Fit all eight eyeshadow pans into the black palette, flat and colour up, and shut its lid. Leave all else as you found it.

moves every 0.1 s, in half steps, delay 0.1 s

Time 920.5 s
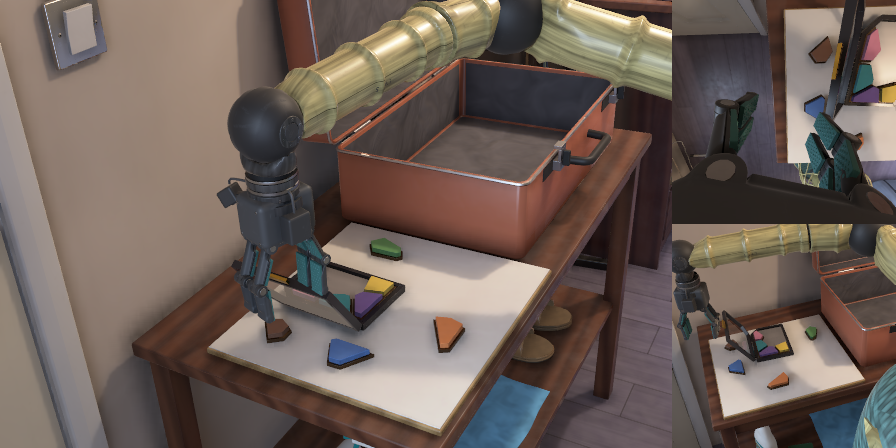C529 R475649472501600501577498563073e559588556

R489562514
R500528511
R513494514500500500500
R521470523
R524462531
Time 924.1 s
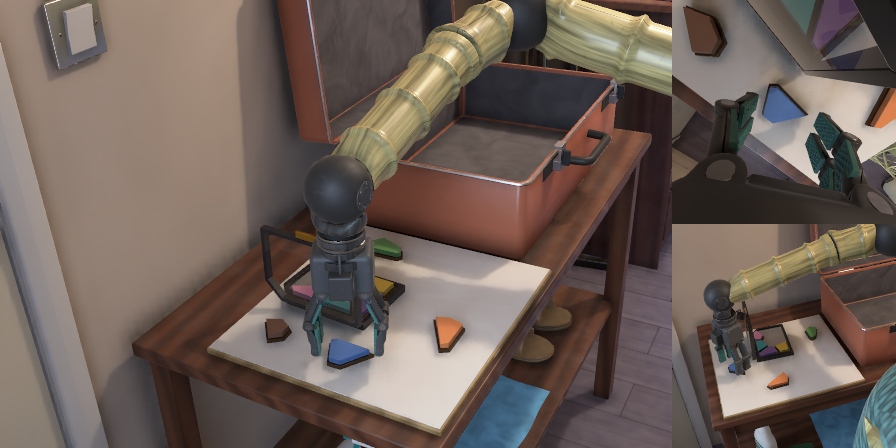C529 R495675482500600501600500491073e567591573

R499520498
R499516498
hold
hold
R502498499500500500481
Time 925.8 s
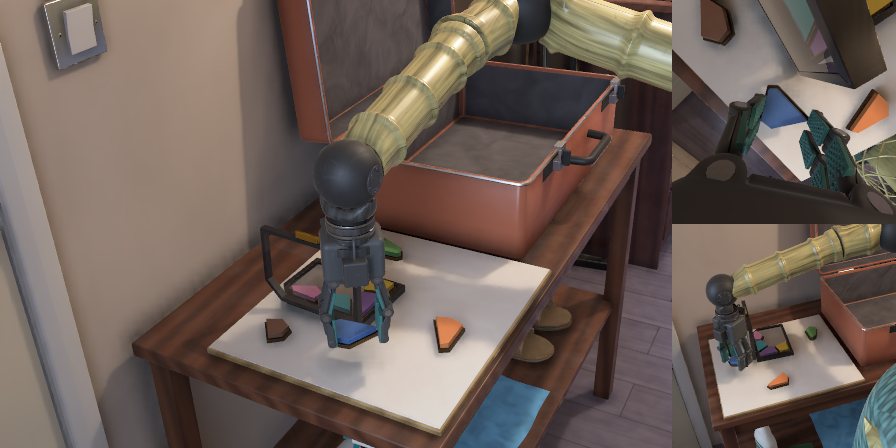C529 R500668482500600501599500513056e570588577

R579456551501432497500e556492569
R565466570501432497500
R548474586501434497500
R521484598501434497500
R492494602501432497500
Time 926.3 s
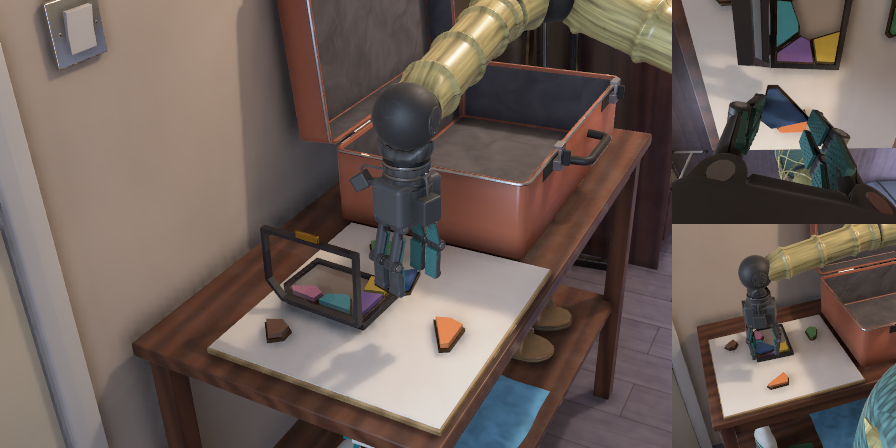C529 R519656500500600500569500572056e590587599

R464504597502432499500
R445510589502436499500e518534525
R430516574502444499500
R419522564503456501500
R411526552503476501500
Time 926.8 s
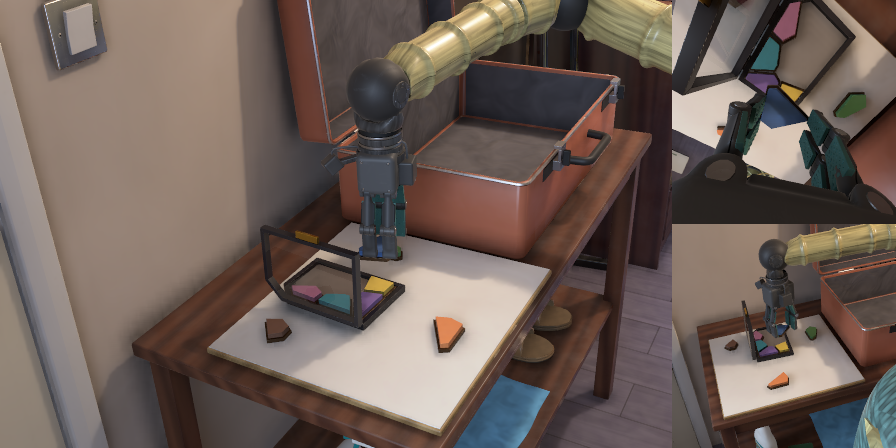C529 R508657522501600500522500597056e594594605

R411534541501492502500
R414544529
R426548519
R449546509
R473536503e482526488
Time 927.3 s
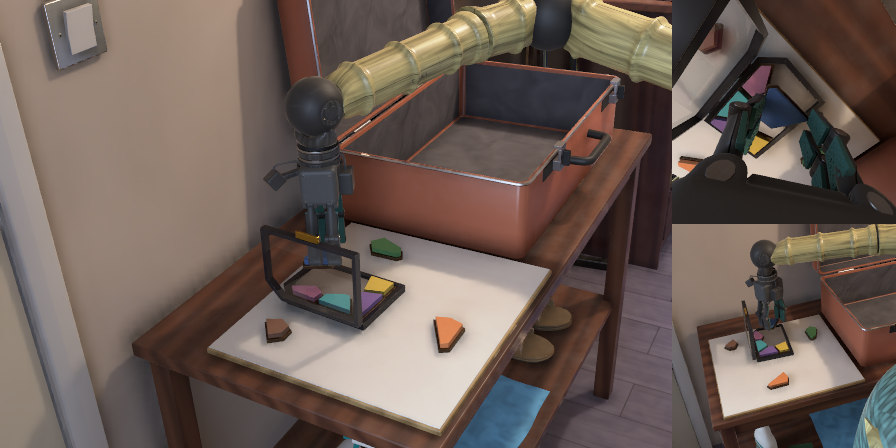C529 R486667532501600500511500599056e585600599

R491522500
hold
hold
hold
hold
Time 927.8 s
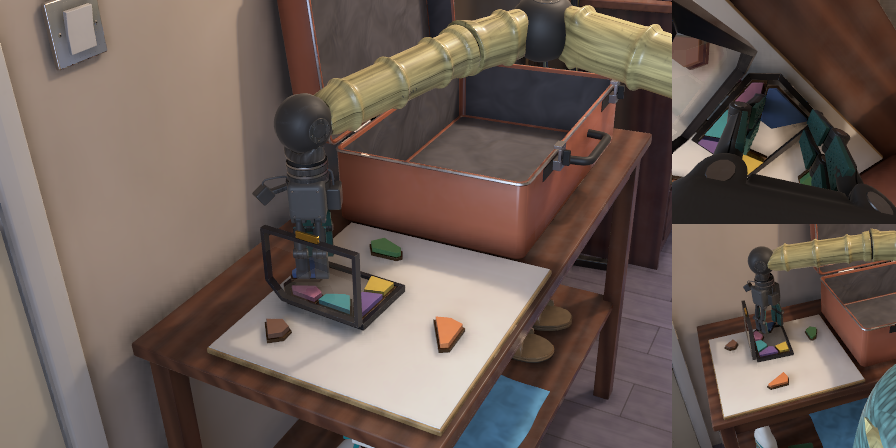C529 R483672533500600500512500599056e583604597

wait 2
R499502498
R499506498
R500510500
R500510500
R500510500
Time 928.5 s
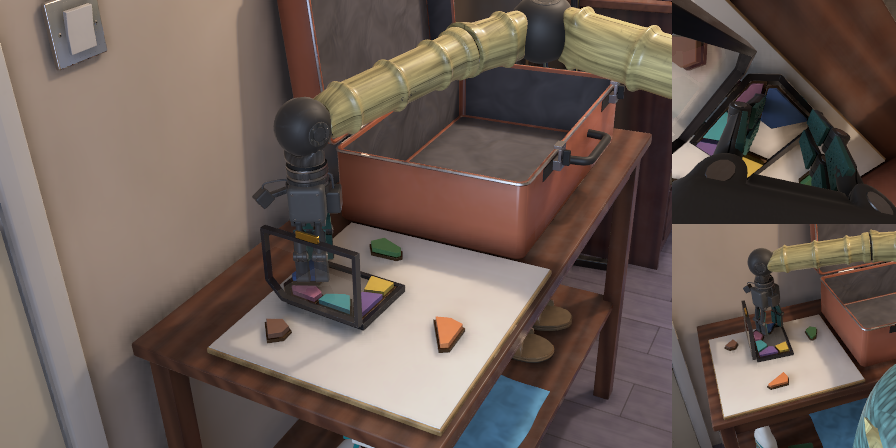C529 R483674533500600500512500599056e583604597

R497506499
R497502497
R497500497
R497502499
hold
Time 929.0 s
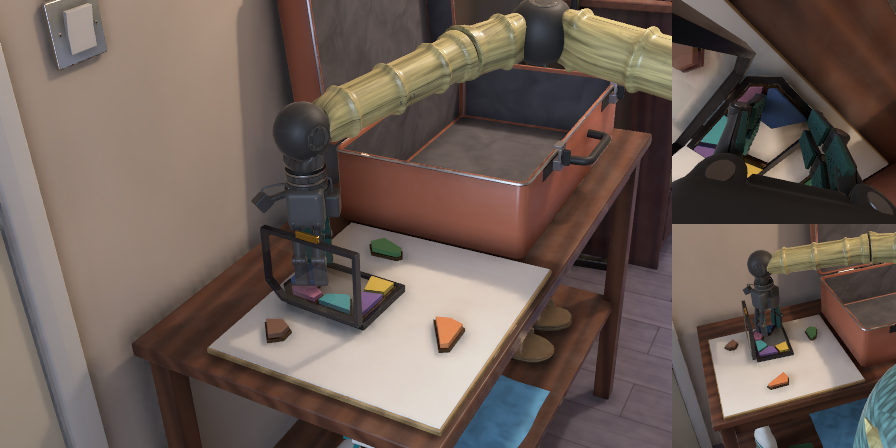C529 R482675533501600500511500599056e582605597

hold
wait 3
R500500500502500499510
R500500500502500499505
hold
hold
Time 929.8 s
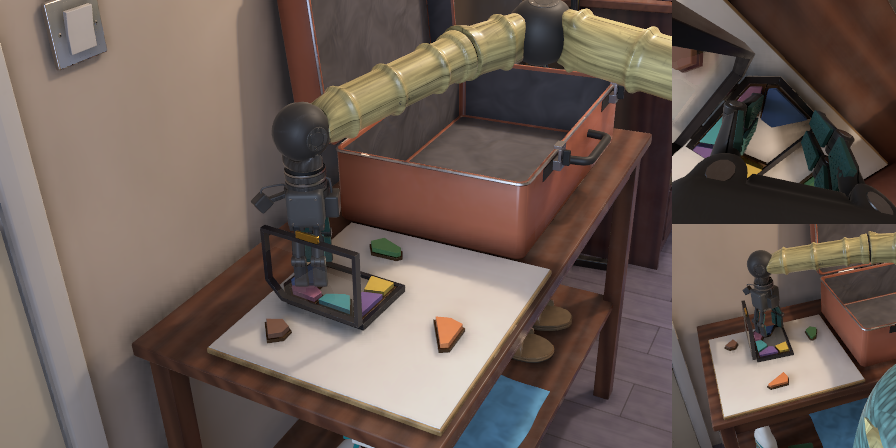C529 R482675533501600500511500599062e582605596

R499498498
R499488498
R507478497
R525476491500502500500
R547482484500504500519
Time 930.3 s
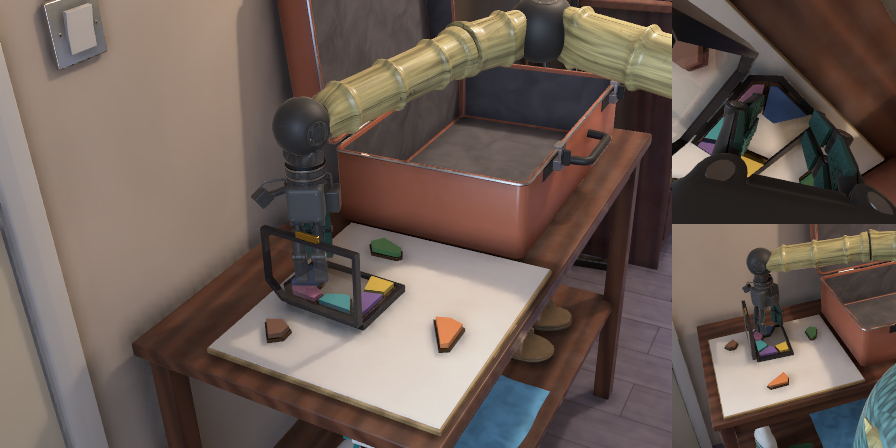C529 R484672532501600501512499599061e583603597

R570488470500506500500
R582490458500506500500
R586494447500506500500
R583496440499508498500e517494514
R578498433499508498500
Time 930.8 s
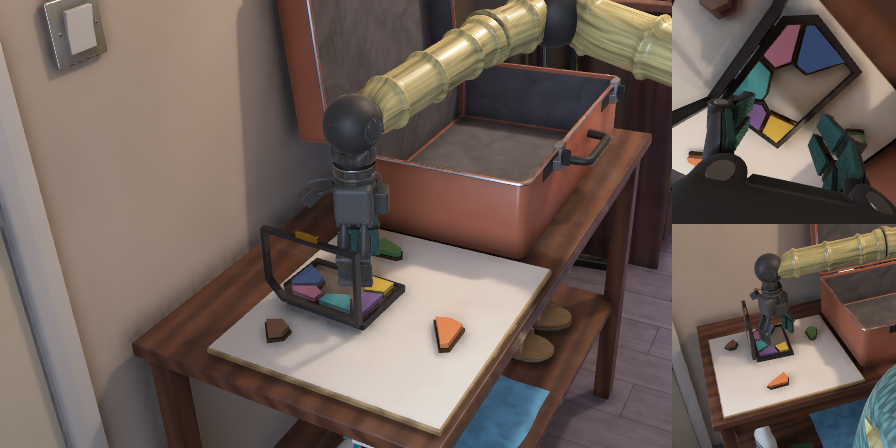C529 R503670522500600501517499599080e590600602

R574500430499506498500
R569504424499506498500
R564506422499508498500
R555510421499508498500e474500476
R545512428497506499500
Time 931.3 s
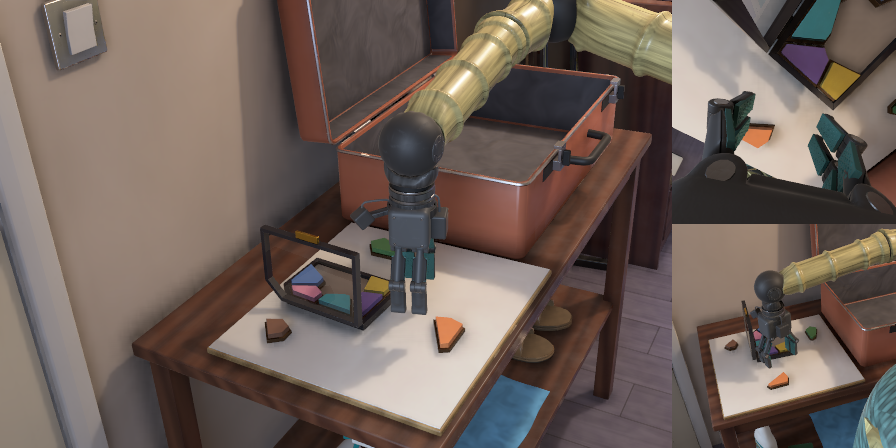C529 R523671501500600501525499597080e587597600

R529518446497504499500
R514518468
R504510485
hold
hold
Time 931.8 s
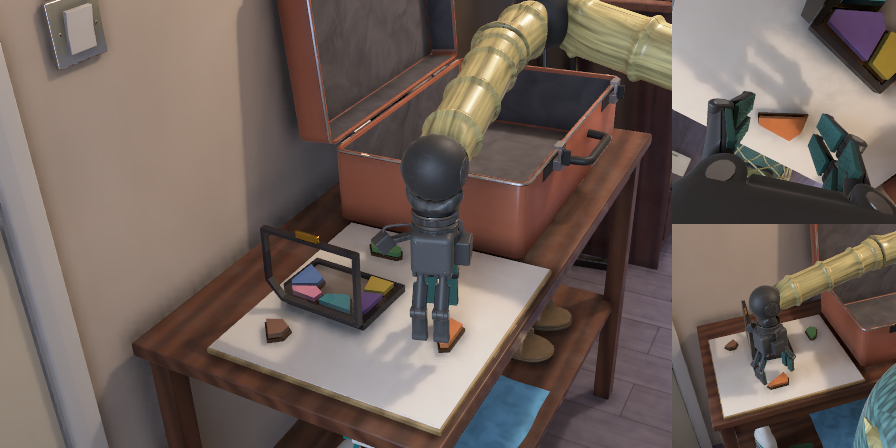C529 R527674493501600500527499596080e584598596

hold
R500500500
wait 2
R500510500
R502520499
R502522499500502500500
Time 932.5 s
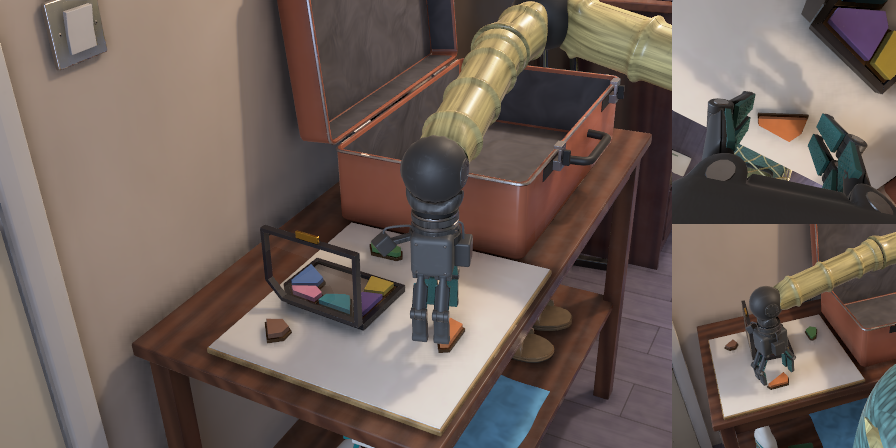C529 R527676493501600500527500596080e583599596

R499516498
R499508498
hold
R500500500500500500479
hold
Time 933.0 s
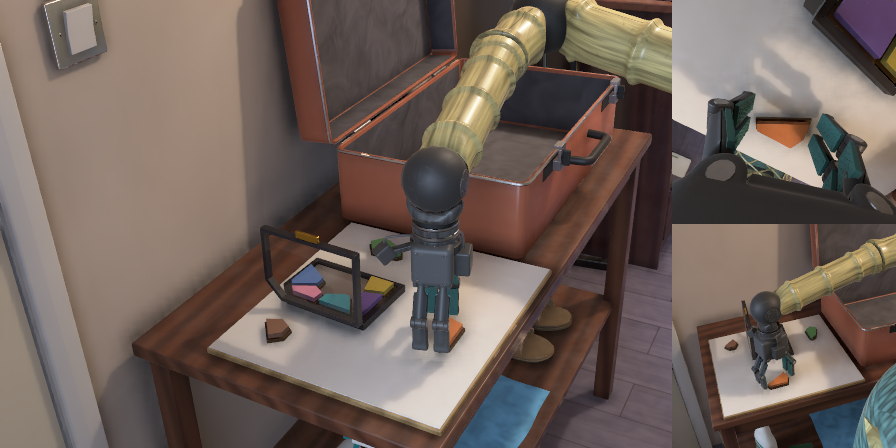C529 R527679493501600500527500596078e583600596

hold
hold
hold
R500500500501500502495
hold
hold
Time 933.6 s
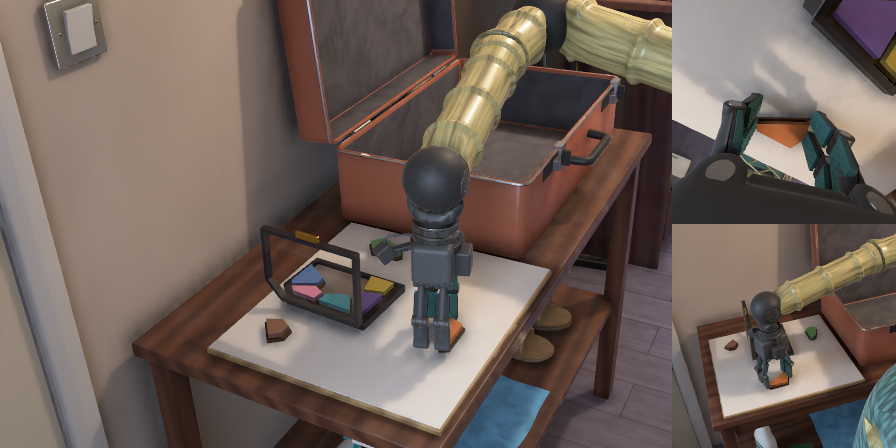C529 R527678493500600500528500596064e583600596

R500490500
R500480500500502500500
R496472506500514500500
R489472514500530500500
R476474530499548498500e513490510
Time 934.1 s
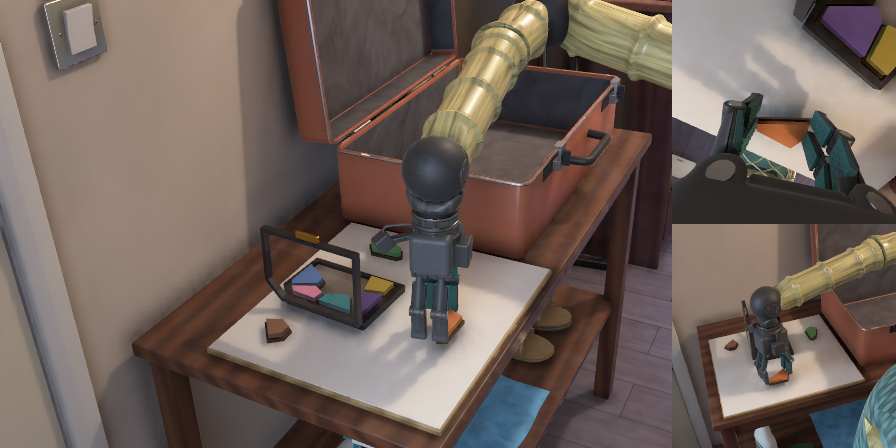C529 R526674494500600500538500593064e584597597

R466480543499560498500e514496511
R461484550500564500500
R461488550501566502500
R461490550501566502500
R462494552500566500500
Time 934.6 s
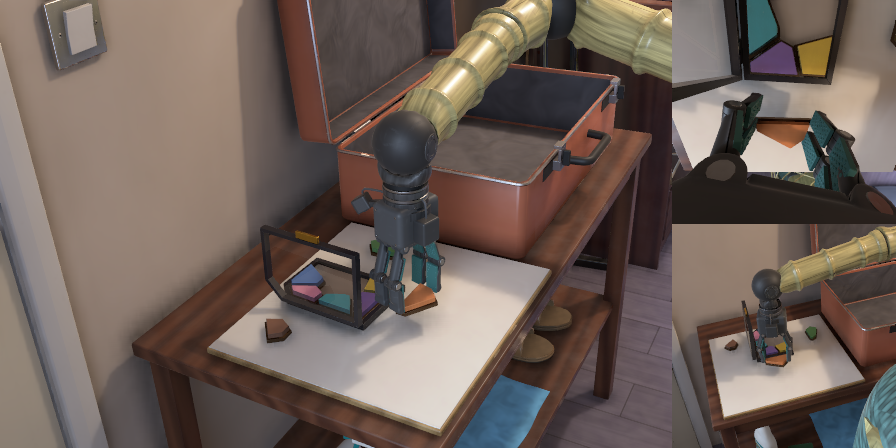C529 R516669507500600500583500556064e589595600

R460496553500566500500
R459496551500566500500
R461496550500566500500e507500506
R462498552502566499500e508502508
R460500553503566501500
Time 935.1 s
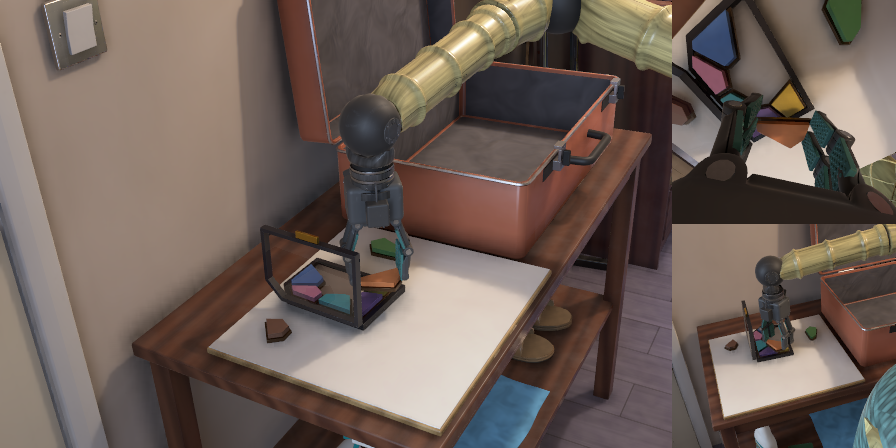C529 R505669521501600500600499496064e591594602

R460500553501566502500
R461500550501566502500
R462502552500566500500
R462508547500562500500
R466510543500556500500
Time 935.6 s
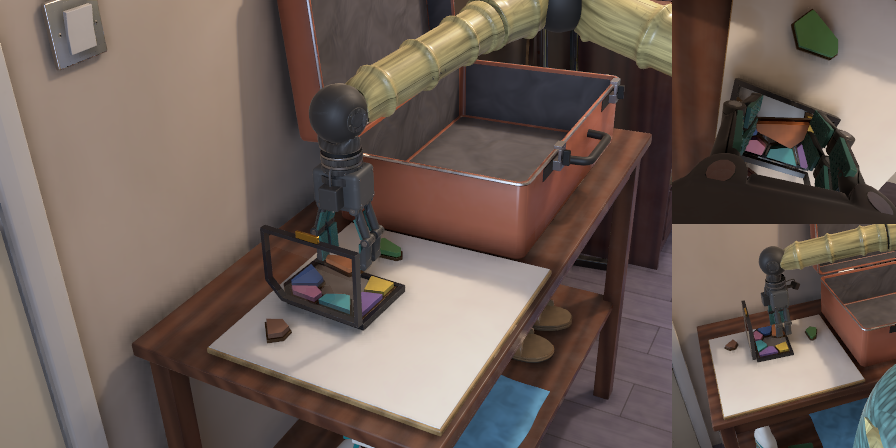C529 R495669534501600500583499444064e591593602

R480516529501544502500
R490516513501528502500
R497510503503514501500
hold
R500498500500500500500
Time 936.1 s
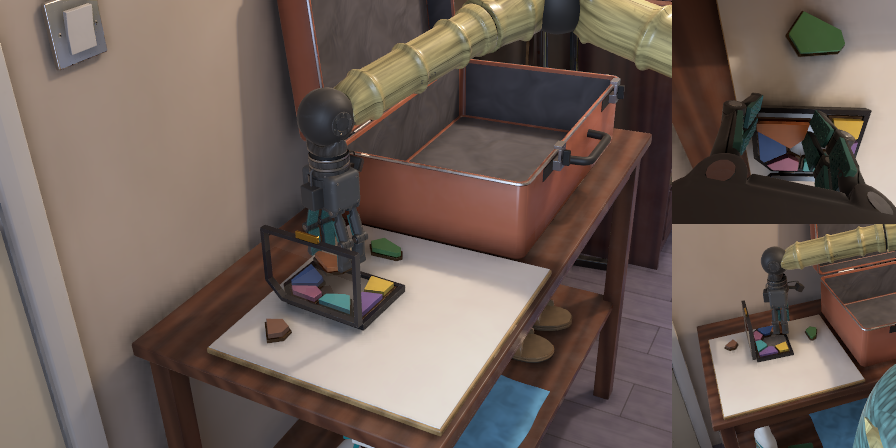C529 R491673539501600500563500422064e591594602

hold
hold
hold
R501500497
hold
hold
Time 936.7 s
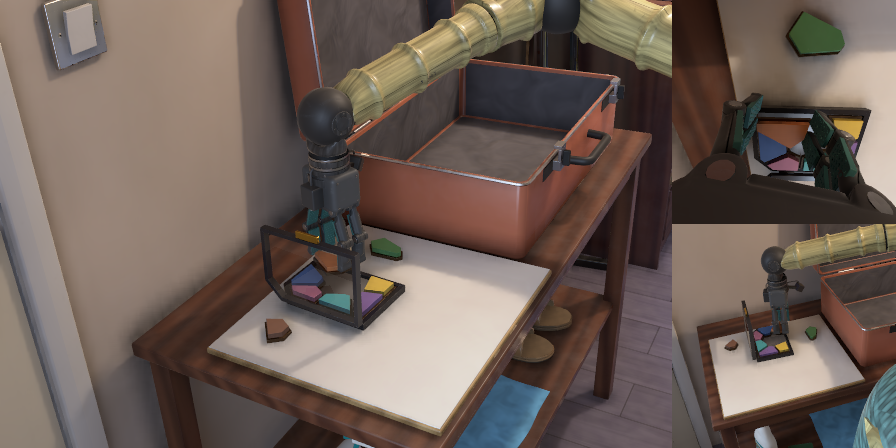C529 R491673539501600500563500422064e591594602

hold
R500502500
R500506500
R500510500
R501510497
R501510497
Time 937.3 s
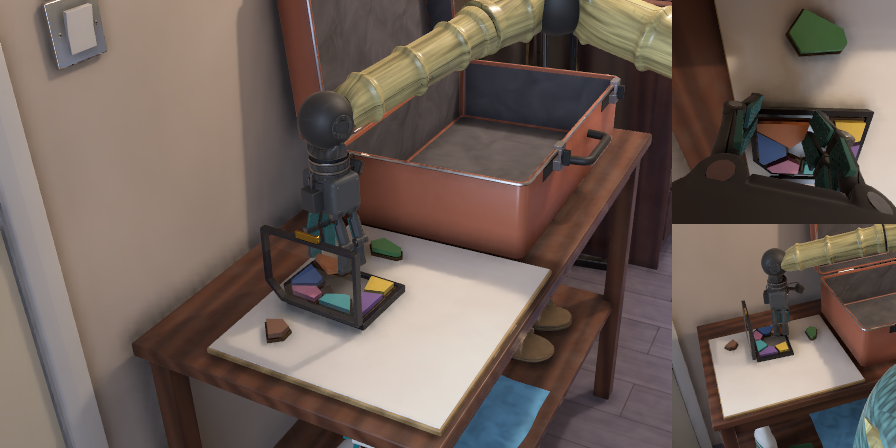C529 R491674539501600500563500422064e590594602

R500510500
R497510503
R495508504e499514503
R497504503e499512503
Re501504502
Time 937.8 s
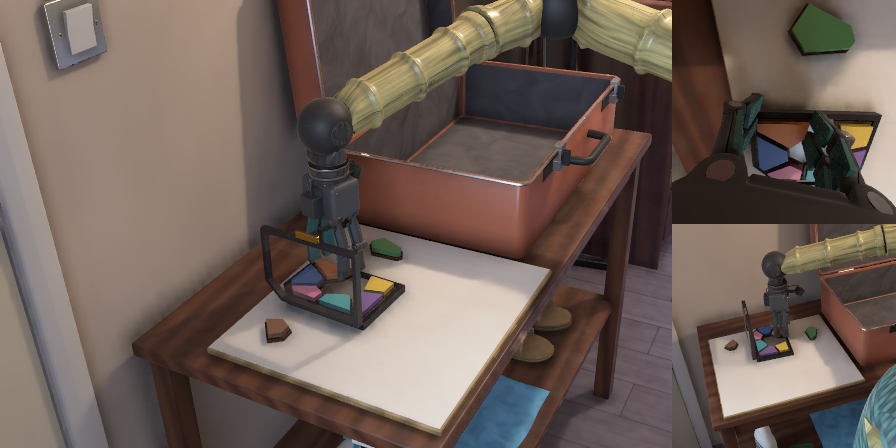C529 R491677540501600500563500422064e590597602

R499500498
hold
hold
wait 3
R502500499500500500510
R502500499500500500505
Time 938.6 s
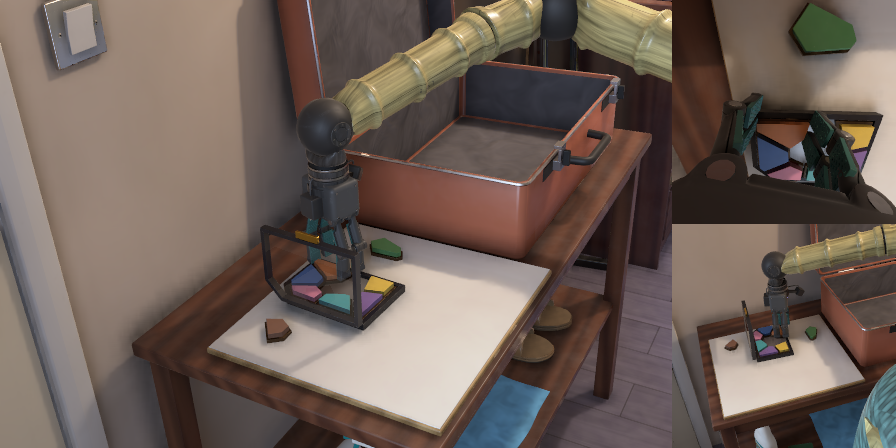C529 R491677539501600500563500422065e590597602

hold
hold
R500496500
R500488500
R500476500
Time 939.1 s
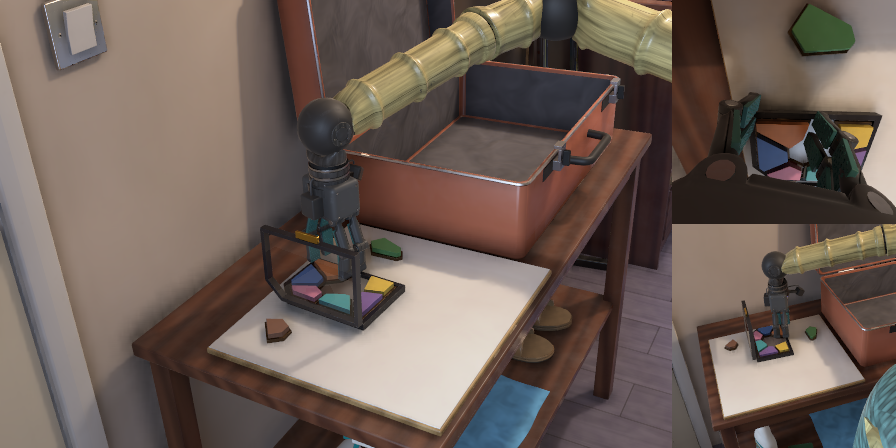C529 R491676540501600500563500422069e590596602

R497460499
R495444498500500500479
R484424494
R473408488
R457408477
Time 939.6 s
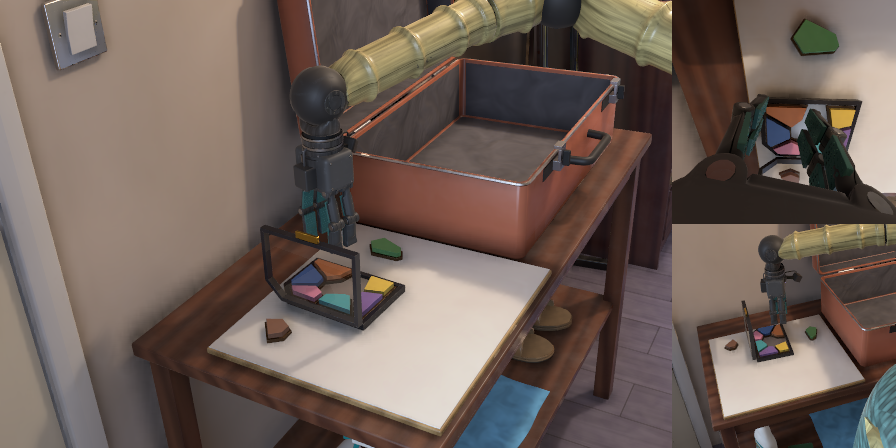C529 R488662539500600500563500423047e591591601

R446416467500498500500
R438430453500484500500
R435442441502468499500
R436458428502460499500e439502424
R440474417501456502500e440508423
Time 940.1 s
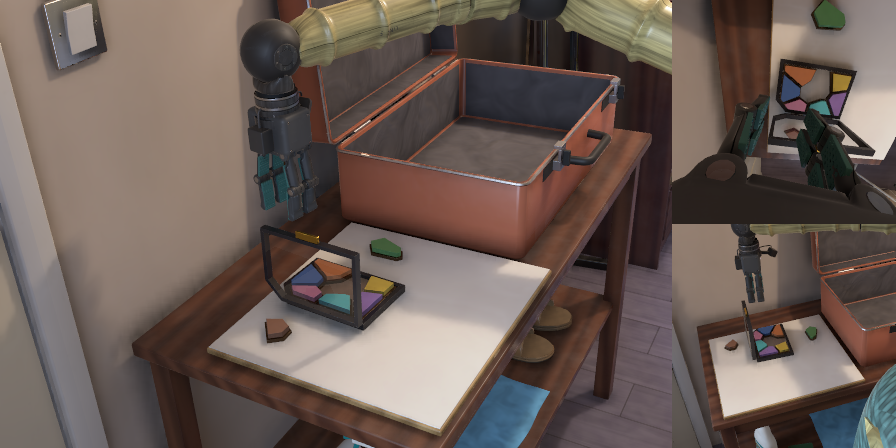C529 R471641525501600500577499436048e576583582

R450494411501456502500
R464512407501456502500
R484538409501456502500
R502562420500456500500
R518580442498456501500
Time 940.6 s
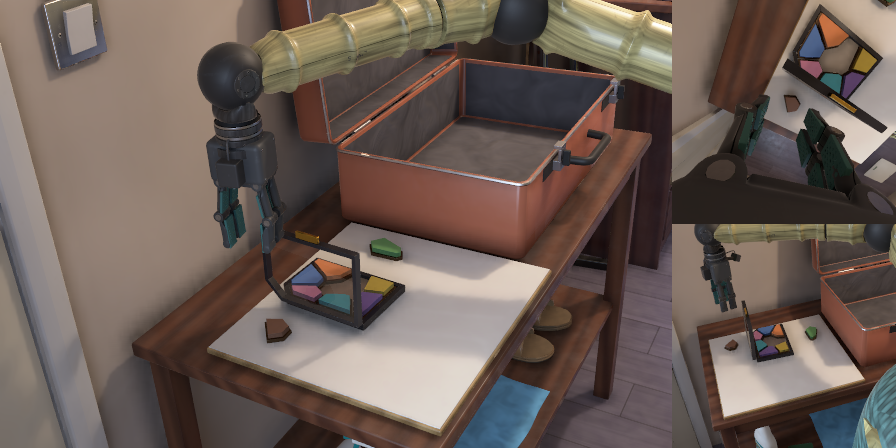C529 R464647502501600501596499473048e564588566

R527592462498456501500
R527594482498458501500
R521590493500462500500
R512570497500472500500
R505546498500480500500
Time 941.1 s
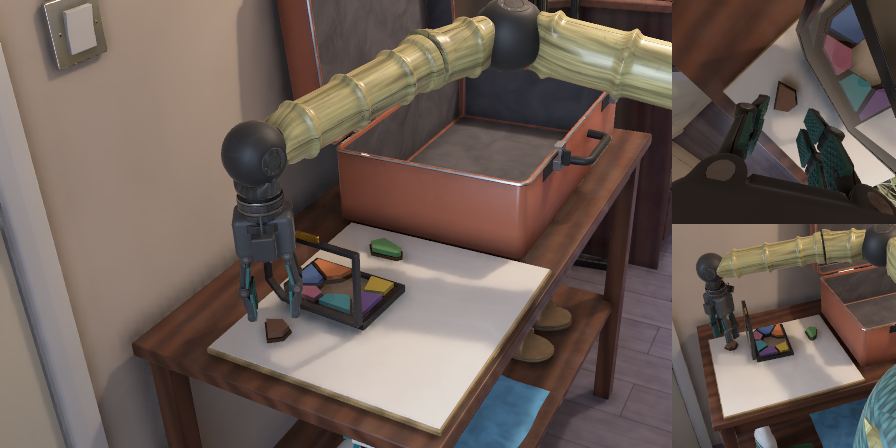C529 R469671496501600500600499508048e563599569

R502520499
R502506499
hold
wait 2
R499508498
R499518498
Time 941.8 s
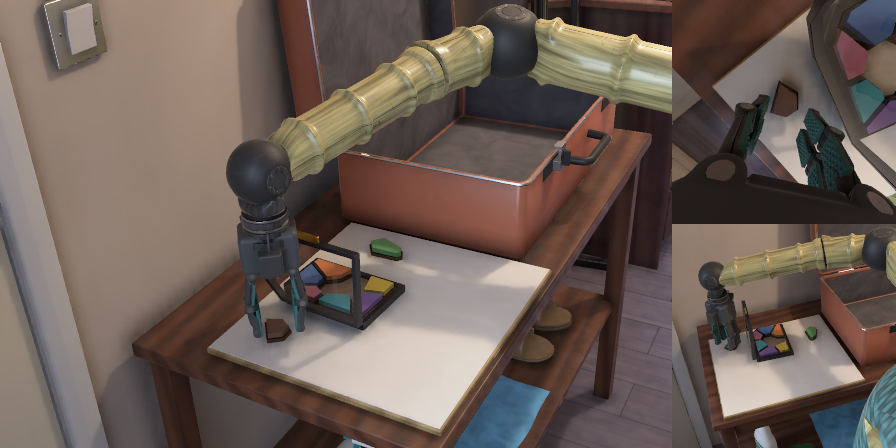C529 R469673496501600500599499512048e563601569

R499520498
R500516500
R500508500499498503500
hold
R500500500500500500500
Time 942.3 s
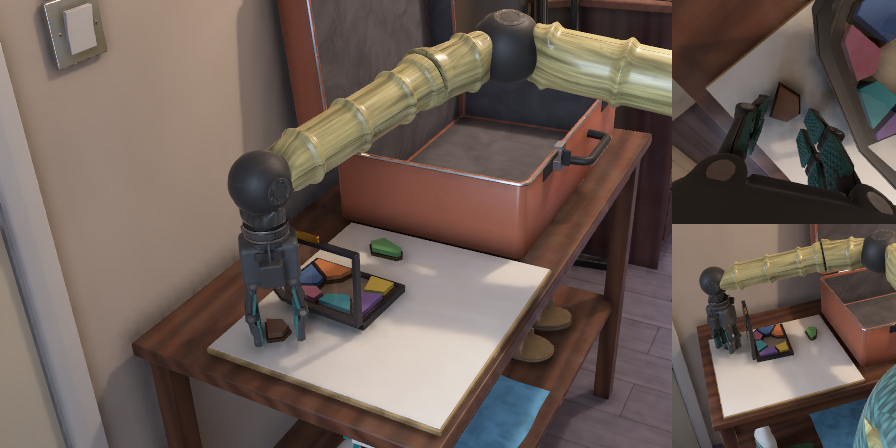C529 R469677496500600500599500513048e563603570

R502500499500500500479
R502500499500500500500
hold
hold
hold
